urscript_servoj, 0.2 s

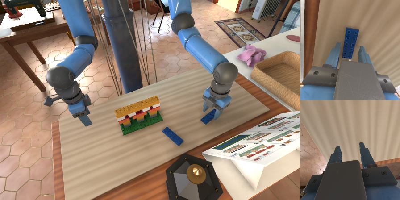R joints 21 -5 112 0 -107 -108, 380 -330 896, 0 0 -100, 100 -4 0, 48. L joints -5 22 67 0 -90 -72, 567 174 841, 0 0 -100, -98 -22 0, 48. Torso joints 762. Base. Camera 857 -210 1432, -62 22 -75, 41 91 -7
servoj([0.3640, -0.0815, 1.9527, 0.0007, -1.8733, -1.8911]) # right
rq_move(124) # right
servoj([-0.0842, 0.3912, 1.1707, 0.0011, -1.5650, -1.2632]) # left
rq_move(124) # left
set_torso([0.762])
set_base([0.000, 0.000, 0.0000])

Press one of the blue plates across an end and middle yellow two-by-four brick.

servoj([-0.0827, 0.4003, 1.1208, 0.0012, -1.5228, -1.2647]) # left
